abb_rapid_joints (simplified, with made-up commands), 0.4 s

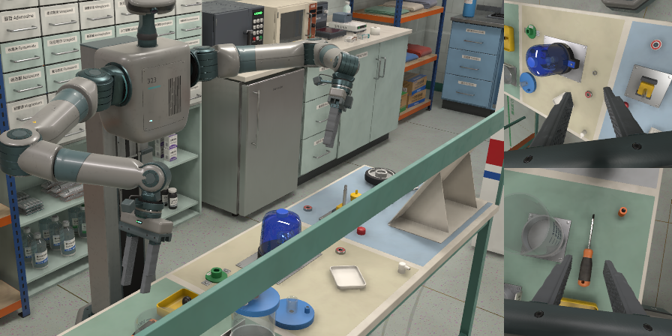R joints 78 66 -83 99 -114 93 120, 591 -553 162, 7 -33 -94, -100 -5 -6, 52. L joints 95 63 -87 107 -71 72 -116, 589 277 296, 11 -45 -88, -33 82 -46, 52. Torso joints 735. Base. Camera 1623 -1442 1020, -57 73 -38, 78 63 3
T_ROB_R: MoveAbsJ [77.6,66.4,-83.0,98.6,-114.0,93.1,119.8], v10, fine, tool0;
T_ROB_R: g_MoveTo 52.2;
T_ROB_L: MoveAbsJ [94.6,62.7,-87.3,106.7,-70.9,72.3,-116.4], v10, fine, tool0;
T_ROB_L: g_MoveTo 51.7;
Set_torso [735.3];
Set_base [0.0,0.0,0.0];

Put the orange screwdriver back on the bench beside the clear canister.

T_ROB_R: MoveAbsJ [79.2,66.4,-82.0,99.2,-112.9,95.7,119.5], v60, fine, tool0;
